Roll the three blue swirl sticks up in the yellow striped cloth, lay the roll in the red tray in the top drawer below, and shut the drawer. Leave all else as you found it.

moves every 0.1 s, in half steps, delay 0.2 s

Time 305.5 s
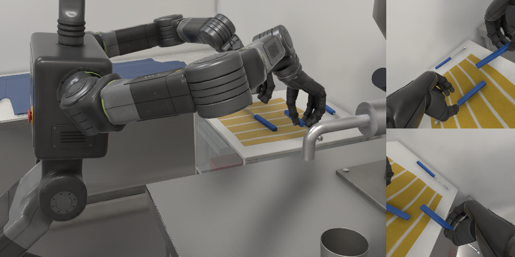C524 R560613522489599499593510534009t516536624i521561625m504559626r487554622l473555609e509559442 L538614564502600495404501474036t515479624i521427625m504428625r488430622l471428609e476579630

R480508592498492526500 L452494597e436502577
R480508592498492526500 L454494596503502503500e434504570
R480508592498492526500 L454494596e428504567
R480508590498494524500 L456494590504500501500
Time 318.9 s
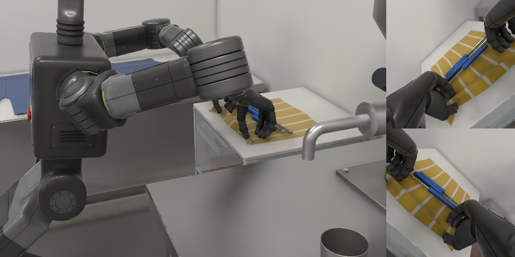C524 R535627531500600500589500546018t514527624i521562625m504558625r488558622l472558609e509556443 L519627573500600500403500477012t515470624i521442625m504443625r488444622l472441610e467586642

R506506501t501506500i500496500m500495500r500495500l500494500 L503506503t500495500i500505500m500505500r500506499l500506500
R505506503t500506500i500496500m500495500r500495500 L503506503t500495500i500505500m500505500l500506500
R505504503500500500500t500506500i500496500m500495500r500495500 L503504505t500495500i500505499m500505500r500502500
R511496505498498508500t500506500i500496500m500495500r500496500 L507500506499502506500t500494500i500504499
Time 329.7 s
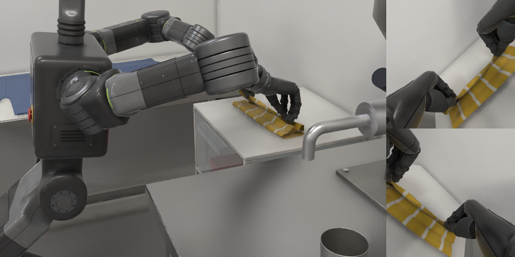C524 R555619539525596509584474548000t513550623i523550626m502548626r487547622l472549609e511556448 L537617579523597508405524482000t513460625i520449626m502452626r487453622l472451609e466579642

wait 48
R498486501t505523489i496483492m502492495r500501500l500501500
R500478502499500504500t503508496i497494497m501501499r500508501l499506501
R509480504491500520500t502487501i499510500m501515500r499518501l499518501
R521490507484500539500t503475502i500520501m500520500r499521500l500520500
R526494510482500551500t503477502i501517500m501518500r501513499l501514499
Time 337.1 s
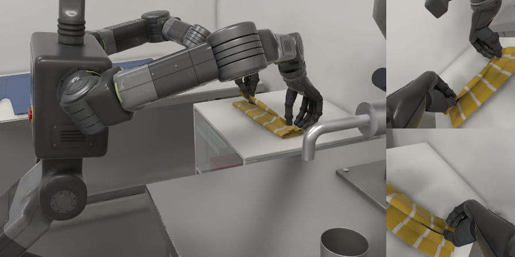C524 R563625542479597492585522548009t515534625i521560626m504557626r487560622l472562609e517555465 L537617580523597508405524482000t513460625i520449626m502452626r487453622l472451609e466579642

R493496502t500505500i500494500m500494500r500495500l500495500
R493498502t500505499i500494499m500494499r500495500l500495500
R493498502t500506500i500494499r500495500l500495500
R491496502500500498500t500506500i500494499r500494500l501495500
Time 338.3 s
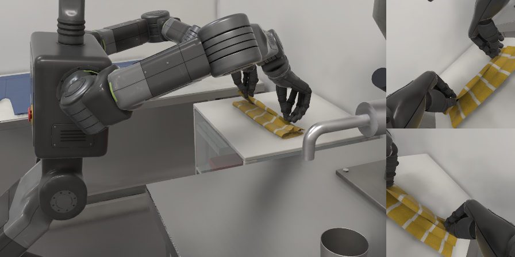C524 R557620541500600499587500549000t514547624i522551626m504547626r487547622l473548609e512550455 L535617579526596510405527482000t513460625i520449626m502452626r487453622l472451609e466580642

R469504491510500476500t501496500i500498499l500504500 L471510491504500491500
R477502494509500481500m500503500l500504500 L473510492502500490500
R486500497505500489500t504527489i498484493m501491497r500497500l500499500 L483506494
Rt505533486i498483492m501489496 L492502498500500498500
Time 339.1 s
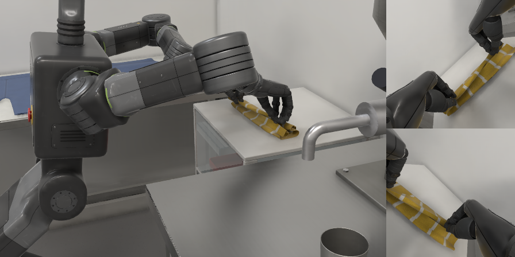C524 R550620539523597509585476547000t512546624i521549625m503550626r487547622l472549609e511555447 L529620576535593513409537483000t513460625i520449626m502452626r487453622l472451609e466582642

hold
R498496501 L498496500
hold
hold
L498496501
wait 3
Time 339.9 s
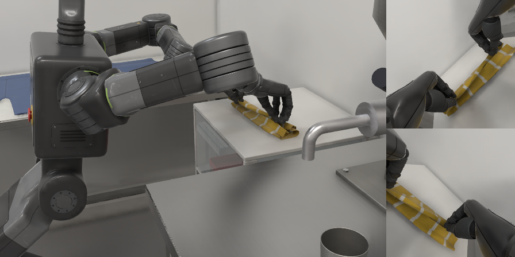C524 R550620539523597509585476547000t512547624i521549625m503550626r487547622l473549609e511555447 L529620576535593513409537483000t513460625i520449626m502452626r487453622l472451609e466582642

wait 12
R498480500t506526488i498484493m502490495r500501500l500501500
R498466501t504509496i499500500m500504500r499512502l497511503
R500470510499502504500t503483502i501522503m499525502r498530503l497528503
R502484519498506508500t502461501i502538501m500532500r499534501l499534500
R502494525498508510500t502465501i501533499m501530498r501527498
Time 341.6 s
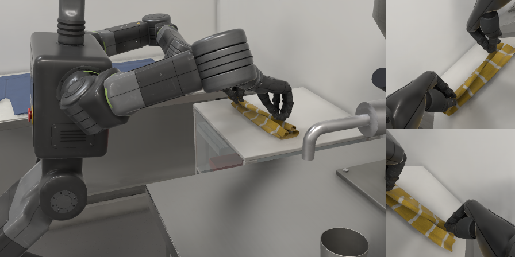C524 R550616539523597509585476547000t513546624i521552626m504553627r486554623l470556611e510553448 L529620576535593513409537483000t513460625i520449626m502452626r487453622l472451609e466582642

R502496527498508510500t500474498i499519497m501515497r502514497l501514497
R500496525500506508500i499508497m500508498r502508498l503507498
R501498521500506508500i499503499l502505499
R501508515r500502500
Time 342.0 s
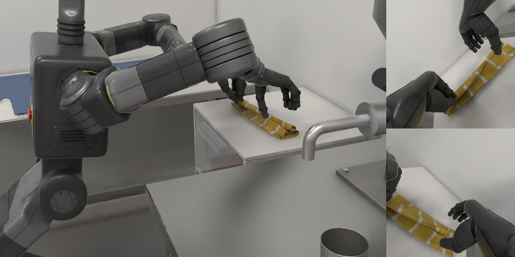C524 R551615544516598506589483543063t515508625i521587626m504586625r487587622l470588610e512550454 L529620576535593513409537483000t513460625i520449626m502452626r487453622l472451609e466582642

R502516509500504502500l500501500e506500516
R501520504
R503518503
R507516504
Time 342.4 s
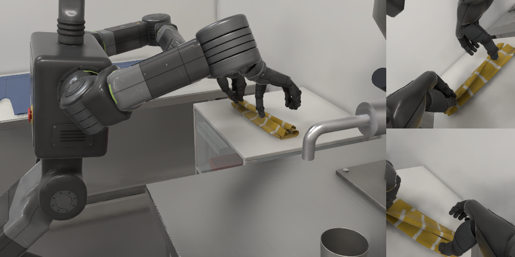C524 R551618547513599506590486540069t515505624i521589625m504589625r487590622l472590609e513550458 L529620576535593513409537483000t513460625i520449626m502452626r487453622l472451609e466582642

R509512504
R509504504
R509500504
R507496504
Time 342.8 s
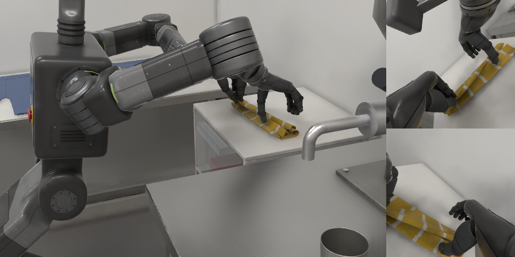C524 R553621547513599506590486540069t515504624i521589625m504589625r487590622l472591609e514552460 L529620576535593513409537483000t513460625i520449626m502452626r487453622l472451609e466582642

R503492503
R498482500
R492474498
R487468495
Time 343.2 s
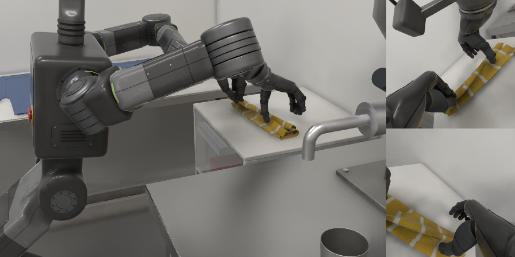C524 R555621548513599506590486540070t515504624i521589625m504589625r487590622l472591609e514552460 L529620576535593513409537483000t513460625i520449626m502452626r487453622l472451609e466582642

R485468494
R488478497
hold
hold
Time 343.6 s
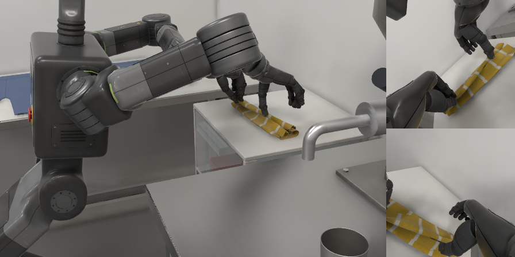C524 R552615547513599506590485540070t515504624i521589625m504589625r487590622l472591609e512549458 L529620576535593513409537483000t513460625i520449626m502452626r487453622l472451609e466582642

hold
R504502501496498507500t500506500i500495500m500495500r500495500l500494501
R508508502494496515500
R512512503492494517500t500506500i500496500m500495500r500495500l500495500
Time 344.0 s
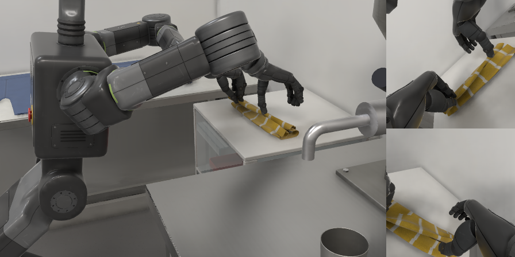C524 R552615547513599506590486540069t515505624i521589625m504589625r487590622l472591609e513549458 L529620576535593513409537483000t513460625i520449626m502452626r487453622l472451609e466582642

R510512502492494517500t500505500i500495500m500495500r500495500l500496500
R504512501495496513500t500505500i500495500m500495500r500495500l500496500
R498512500496500507500t500504500i500495500m500495500r500495500l500495500
R495514497497500505500t500504500i500495500m500495500r500495500
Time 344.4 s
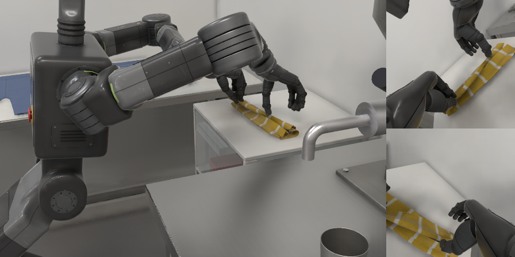C524 R554617547501600500590499544054t515512624i521582625m504582625r487583622l472583609e514551461 L529620576535593513409537483000t513460625i520449626m502452626r487453622l472451609e466582642

R495514497t500504500i500495500m500495500r500495500l500496500e502500509
R494512499499500504500t500504500i500495500m500495500r500495500l500495500
R492506498497500503500t500504500i500495500m500495500r500495500
R493504496497500503500t500504500i500495500m500495500r500495500l500495500
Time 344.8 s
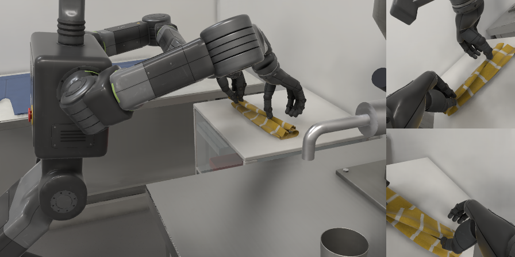C524 R554621547497600499590503544043t515517624i521576626m504575625r488576622l472577609e514551462 L529620576535593513409537483000t513460625i520449626m502452626r487453622l472451609e466582642

R495500497i500495500m500495500r500495500l500495500
R495498497500500502500t500504500i500495500m500495500r500495500l500495500
R492498498i500494500m500495500r500495500l501495500
R492498498500500502500t500504500i500494500m500495500r500495500l501495500
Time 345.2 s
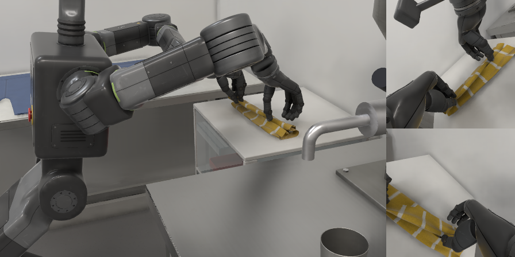C524 R553622546495600497589506544032t515521624i521569626m504569625r488570622l472571609e514551462 L529620576535593513409537483000t513460625i520449626m502452626r487453622l472451609e466582642

R492498498t500504500i500494500m500495500r500495500l500494500
R492498498500500502500t500504500i500494500m500495500r500495500l500495500
R492498498498500501500t500504500i500494500m500495500r500495500l500495500
R494498499498500501500t500504500i500494500m500495500r500495500l500494500
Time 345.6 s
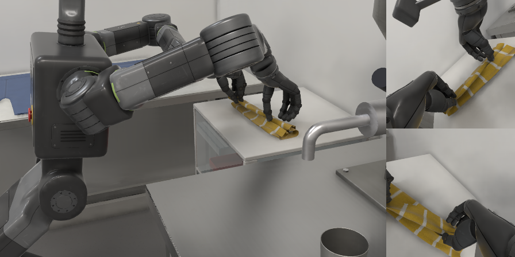C524 R552622546493600497589507544021t515526624i521562626m504562625r488563622l472564609e514551461 L529620576535593513409537483000t513460625i520449626m502452626r487453622l472451609e466582642

R494498499t500504500i500494500m500495500r500495500l500494500
R495498497500500502500t500505500i500494500m500495500r500495500l500494500
R495496497t500505500i500493499m500495500r500495500l500494500
R494496499t500505500i500493498m500495500r500494500l500494500
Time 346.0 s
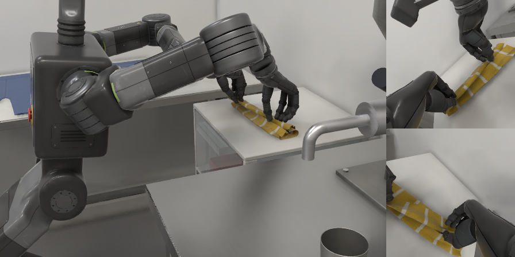C524 R551622545492600496589509544009t515531624i521555626m504556625r488557622l472557609e514551461 L529620576535593513409537483000t513460625i520449626m502452626r487453622l472451609e466582642

R492496498t500505500m500495500r500494500l500495500
Rt500505500m500495500r500494500
R494498499500500502500t500506500m500496500
R494494499t500507500
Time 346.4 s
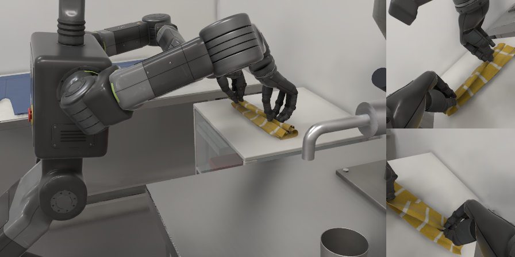C524 R550622545492600496589509544000t515536625i521549625m504550626r487550622l472550610e514551461 L529620576535593513409537483000t513460625i520449626m502452626r487453622l472451609e466582642

R496490499t500508499
R494484499i500498499
R492482498t501510497i500496499m500497499
R487482495500500498500t501515495i499493498m501496498
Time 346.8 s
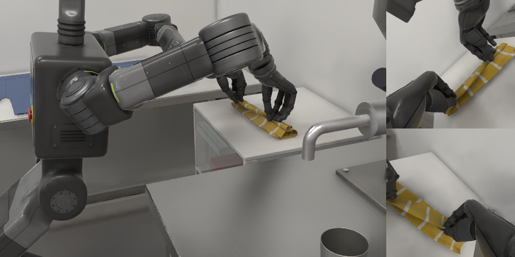C524 R549621545491599496589510544000t515538626i521551626m504548626r487547622l472549610e514550460 L529620576535593513409537483000t513460625i520449626m502452626r487453622l472451609e466582642

R481486493501500496500t501518493i499491496m501495497
R479492493503500495500i499490496
R479498495504500493500
R479504495503500495500
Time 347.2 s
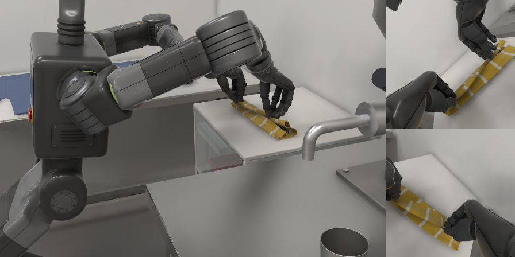C524 R547618544492600496589508544000t515540625i522551626m504547626r487547622l472549610e512549458 L529620576535593513409537483000t513460625i520449626m502452626r487453622l472451609e466582642

R481504495503500495500
R488502497
hold
hold
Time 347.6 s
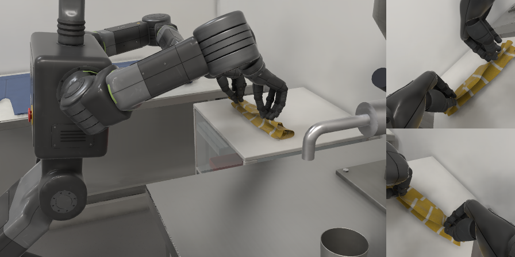C524 R543619543497600499590503544000t515541625i522551626m504548626r487547622l472549610e511549456 L529620576535593513409537483000t513460625i520449626m502452626r487453622l472451609e466582642

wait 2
R494490499t501512496i498495498m500500499r499504501l499504501 L494494499t505472487i500515493m502506496r500498500l500498501
R490482498t500490501i499515503m499520503r498523504l496518503 L488488497t503491495i501498500m500492500r500493500l498490502
R488474497t500464501i500536502m499542502r499541502l498540499 L485482494t502514499i502483500m500482500r500477501l499479501
R488472499t500456500i499538500m500541500r500540498l501539496 L481478493502502499500t502522500i502478501m500472502r500478501l500478500
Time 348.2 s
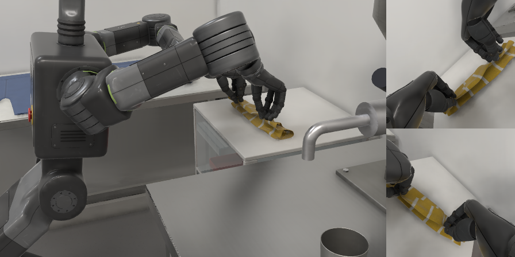C524 R542617542497600499590504544000t515541625i521555627m504553626r486555624l470556611e511548455 L528619576535593513409537483000t512461625i518448626m503450626r487450622l471447610e466582642

R491478502t500467498r502523497l503526494 L472470489508506502500t501524501i501481500m501481500r501486500l501486499
R494488507i499515497m501513497r502511498l503511496 L461466484517514506500t500512500i501489499r501491499l502493499e502460490
R497494512500500498500r501506499l502505498 L454474479533526510500t500503500i501496499l501495499e506450485
R499498514m500503499e501492515 L452484476546536513500l501496499e507448479
